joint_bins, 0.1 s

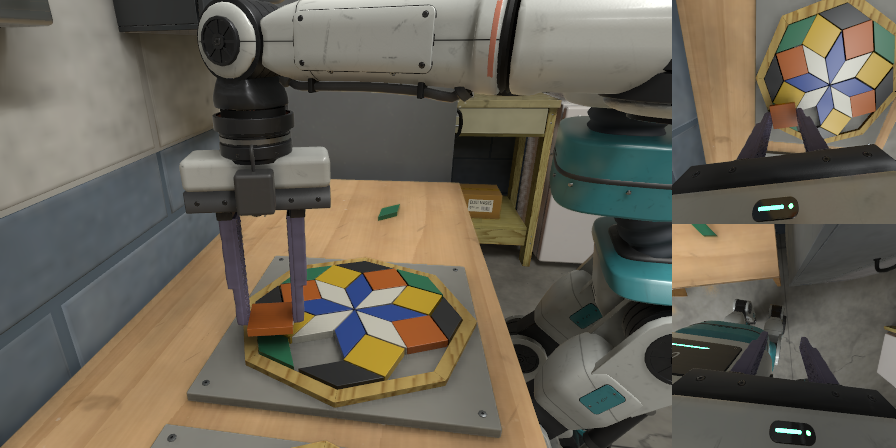R joints -21 128 82 133 -27 96 -98, 180 -180 280, 0 0 -100, 0 -100 0, 60. L joints 102 82 -101 85 -89 91 -59, 416 552 56, 0 1 -100, -88 -47 -1, 46. Torso joints 295. Base. Camera 198 865 310, 38 -84 -39, -92 -40 -2

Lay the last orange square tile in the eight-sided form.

128 128 128 128 128 128 128 120 127 137 129 138 127 128 136 87 128 128 128 128
